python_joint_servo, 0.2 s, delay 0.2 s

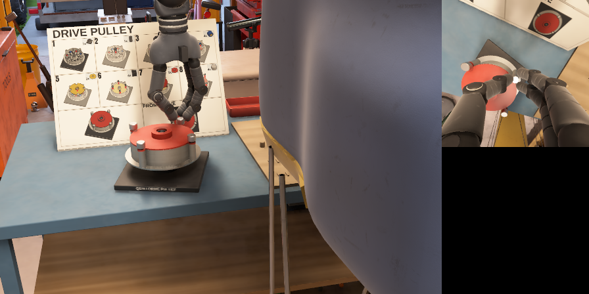R joints 112 -7 -131 101 -44 15 -87, 653 177 119, 0 0 -100, 21 -98 0, 6, tips 0 -16 177, 15 12 178, -15 13 178. Torso joints 852. Camera -428 410 534, 87 -26 -42, -30 -95 -2
arm.servo_j([1.959, -0.117, -2.286, 1.758, -0.769, 0.254, -1.515])
arm.gripper.move(0.006)
arm.move_thumb(0.000, -0.016, 0.177)
arm.move_index(0.015, 0.012, 0.178)
arm.move_middle(-0.015, 0.013, 0.178)
torso.move(0.852)

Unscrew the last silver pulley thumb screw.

arm.servo_j([1.874, -0.050, -2.170, 1.748, -0.927, 0.200, -0.736])
arm.gripper.move(0.005)
arm.move_thumb(0.000, -0.014, 0.176)
arm.move_index(0.015, 0.013, 0.178)
